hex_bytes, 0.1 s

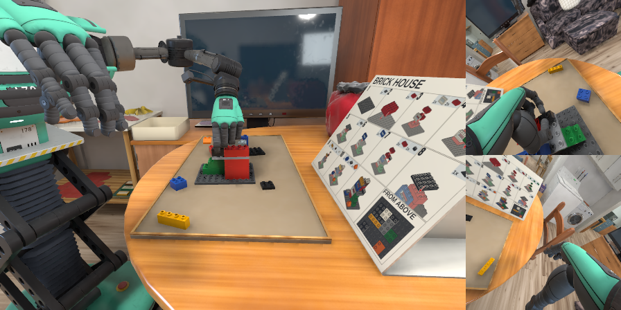R -182 48 273, 0 100 0, 91 0 -43, 96, tips 15 -12 123, 21 106 124, 4 107 126, -13 107 122, -28 104 102. L -40 194 565, -7 99 7, -5 -7 100, 4, tips 18 -33 107, 20 -58 108, 7 -45 63, -10 -44 56, -22 -42 51. Base. Camera 287, -1 34 94, 100 3 0

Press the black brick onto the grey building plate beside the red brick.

80080080080080080000080080080080080080080080080080080080080080080080D814806800800800FFF800800800800800800800800800800800800800800800800800800
